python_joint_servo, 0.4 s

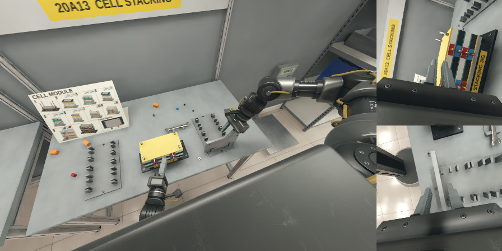R joints 71 68 -94 113 -55 3 42, 405 -339 1006, 1 42 -91, 100 -2 0, 34. L joints -5 17 -73 113 49 -8 -92, 371 -8 1010, 90 -43 -7, -8 1 -100, 10. Torso joints 915. Base. Camera 118 -27 1601, 55 -21 -81, -35 -94 0
right.servo_j([1.233, 1.187, -1.637, 1.977, -0.965, 0.056, 0.737])
right.gripper.move(0.034)
left.servo_j([-0.079, 0.292, -1.280, 1.965, 0.850, -0.138, -1.607])
left.gripper.move(0.010)
torso.move(0.915)
base.move(0.000, 0.000, 0.000)

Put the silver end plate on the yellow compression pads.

right.servo_j([1.190, 1.155, -1.706, 1.905, -0.870, 0.040, 0.674])
right.gripper.move(0.023)
left.servo_j([0.001, 0.544, -1.258, 2.229, 0.763, -0.449, -1.443])
